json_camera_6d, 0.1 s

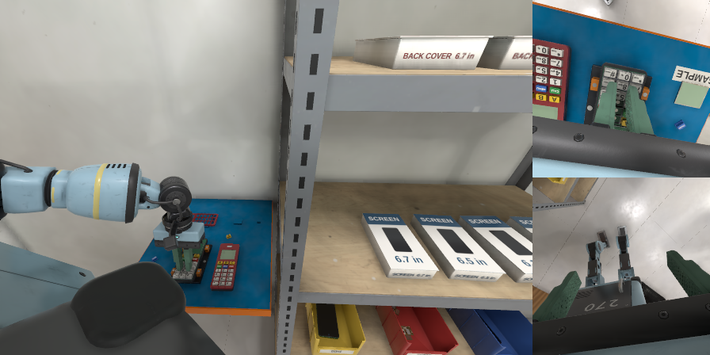R 224 181 68, 0 86 52, 78 33 -54, 110. L -219 234 573, -2 94 34, -100 -3 3, 13. Base. Head 39 32. Camera 547, 0 -85 -52
{"right": {"position": [0.224, 0.181, 0.068], "rotation": [0.629, -0.403, 0.665, 0.777, 0.325, -0.538], "gripper": 0.110}, "left": {"position": [-0.219, 0.234, 0.573], "rotation": [-0.044, 0.339, -0.940, -0.999, -0.034, 0.034], "gripper": 0.013}, "base": [0.000, 0.000, 0.000], "head": [0.681, 0.550]}

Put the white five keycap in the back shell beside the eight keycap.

{"right": {"position": [0.224, 0.181, 0.068], "rotation": [0.629, -0.403, 0.665, 0.778, 0.325, -0.538], "gripper": 0.110}, "left": {"position": [-0.219, 0.234, 0.573], "rotation": [-0.044, 0.340, -0.940, -0.999, -0.034, 0.034], "gripper": 0.023}, "base": [0.000, 0.000, 0.000], "head": [0.680, 0.550]}
